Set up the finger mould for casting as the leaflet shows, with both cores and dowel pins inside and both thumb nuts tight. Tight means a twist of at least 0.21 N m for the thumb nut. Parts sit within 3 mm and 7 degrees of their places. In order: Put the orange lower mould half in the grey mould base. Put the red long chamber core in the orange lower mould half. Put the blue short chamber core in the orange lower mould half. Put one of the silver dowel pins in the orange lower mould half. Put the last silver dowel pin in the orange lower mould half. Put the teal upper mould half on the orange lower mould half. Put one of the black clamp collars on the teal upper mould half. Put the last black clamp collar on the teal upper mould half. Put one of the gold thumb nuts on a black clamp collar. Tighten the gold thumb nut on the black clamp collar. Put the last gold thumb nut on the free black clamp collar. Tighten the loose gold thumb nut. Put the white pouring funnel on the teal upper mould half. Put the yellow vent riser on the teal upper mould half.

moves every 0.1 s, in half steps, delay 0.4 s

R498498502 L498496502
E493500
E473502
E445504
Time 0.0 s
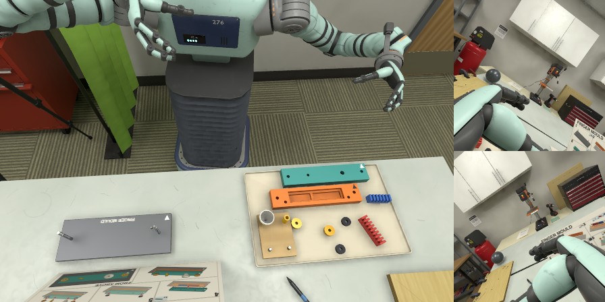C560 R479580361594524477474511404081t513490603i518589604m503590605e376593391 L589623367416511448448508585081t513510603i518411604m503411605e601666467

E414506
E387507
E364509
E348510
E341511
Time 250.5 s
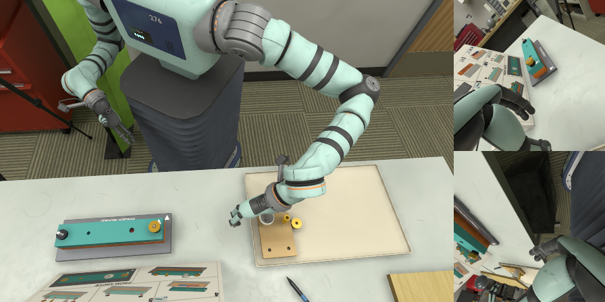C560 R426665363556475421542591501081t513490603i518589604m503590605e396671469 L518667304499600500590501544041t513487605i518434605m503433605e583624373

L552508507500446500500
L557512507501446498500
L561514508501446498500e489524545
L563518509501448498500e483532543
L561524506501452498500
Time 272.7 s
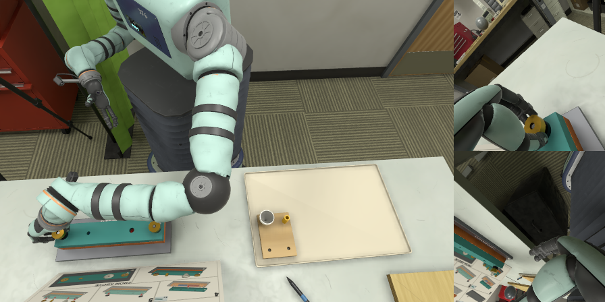C560 R410665378532475409540591490081t513490603i518589604m503590605e410671488 L398677296502600500599498516022t514478604i518443605m503443605e492618303

L500496502502558502500t498493498i499506498m500503499
L500496502500520500500t498494499
L502496502500504500500t498492498i499507498
Lt498490498i499508498m500504499
Lt499493498i500506499m500503499
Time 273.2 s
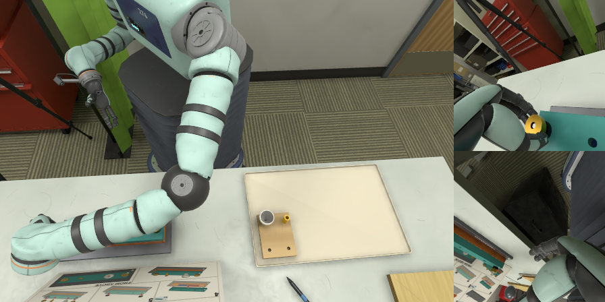C560 R410665378532475409540591490081t513490603i518589604m503590605e410671488 L398677295500600500572501431023t514479604i518443605m504443605e478622306

Lt500498500i500501500m500501500
Lt501501500i500499500m500499500
Lt500502500i500498500m500498500
Lt500502500i500498500m500498500
Lt500503500i500497500m500497500
Lt500504500i500496500m500496500
Lm500496500
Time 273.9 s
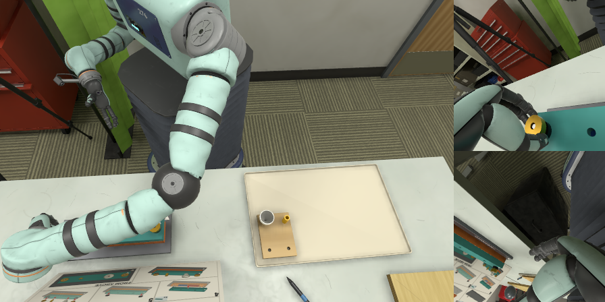C560 R410665378532475409540591490081t513490603i518589604m503590605e410671488 L398676295500600501570501428026t514480604i518441605m503442605e478622306

Lt499502500
Lt499501500m500498500
Lt499501500
L500496502i499499500
L500494502500490500500
L500496500498448498500
L502498500498410498500
L504496502500396500500
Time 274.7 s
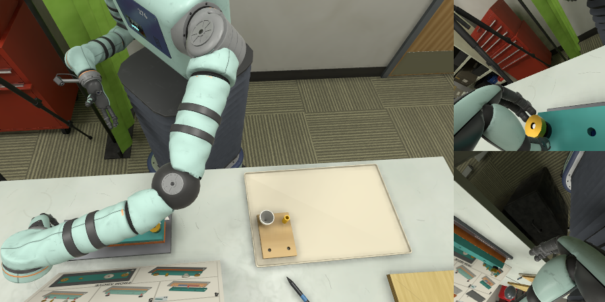C560 R410665378532475409540591490081t513490603i518589604m503590605e410671488 L398676295500600501570501428035t513485604i518437605m503437605e478622306

L502496504500396502500
L500498506500398502500e522486495
L498496506500400502500e506518504
L498496502500396502500
L500496500498392502500
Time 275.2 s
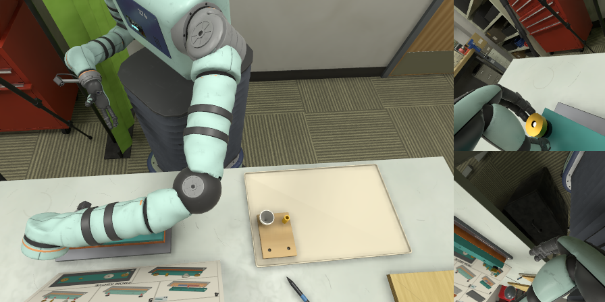C560 R410665378532475409540591490081t513490603i518589604m503590605e410671488 L398676295502600500599498487036t513485604i517436605m503436605e492617303

L500494500498390500500
L498496500498390500500
L498496502498390498500
L500496502498392496500e410516531
L500496502496428496500
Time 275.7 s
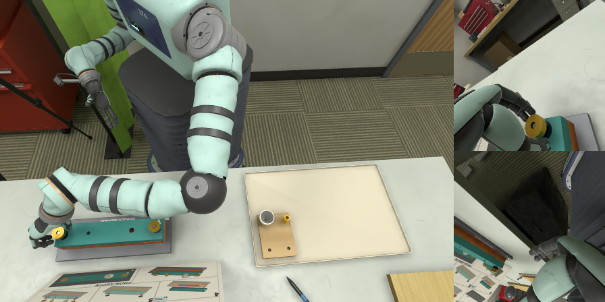C560 R410665378532475409540591490081t513490603i518589604m503590605e410671488 L398677295500600502565499576036t513485604i517436605m503436605e486624305

L502496502496472498500
hold
Lt500498500i500502500m500501500
Lt500495500i500505500m500505500
hold
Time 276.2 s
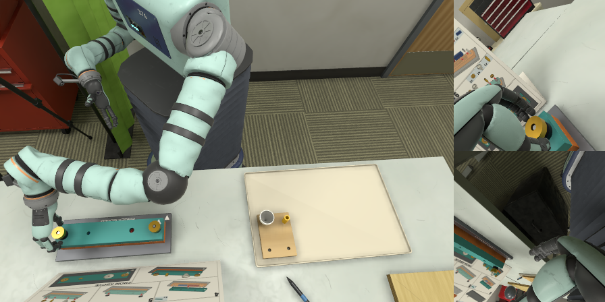C560 R409665378532475409540591490081t513490603i518589604m503590605e410671488 L398676295499600501487499599036t513485604i517436605m503436605e470628311

Lt500496500i500505500m500505500
Lt500499500i500501500m500499500
Lt500495499i500503499m500500499
Lt501489497i500506498m500502499
Lt500493499i500503499m500501500
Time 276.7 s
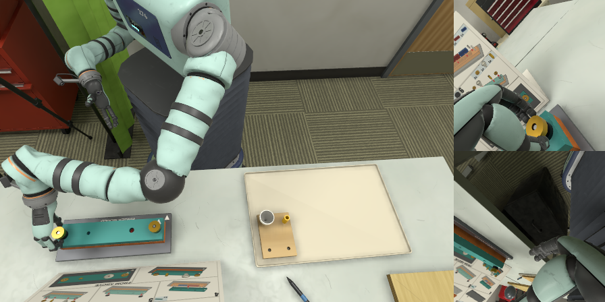C560 R410665378532475409540591490081t513490603i518589604m503590605e410671488 L398676295499600500486500599028t513481604i517441605m503441605e470628311

Lt500493499i500504500m500502500
Lt500492498i500505499
L502496500500504500500m500502500
L502498500500538500500t500490498i500507499m500503500
L502498500500580500500t501488497i500507498
L502496500500604502500t500486497i500508498m500503499
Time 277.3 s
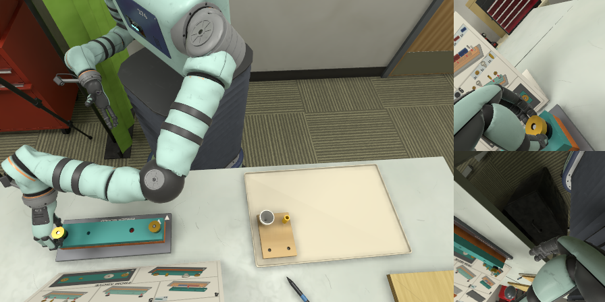C560 R409665378532475409540591490081t513490603i518589604m503590605e410671488 L398676295500600500486500599024t513479604i517443605m503442605e469628311

L504496500500610502500
L504498500500612502500e571468478
L502498500500612500500t499488497i499507498
L504498500502610500500t499490498i499506499
L504498498502606502500t499492498i499505499m500502500
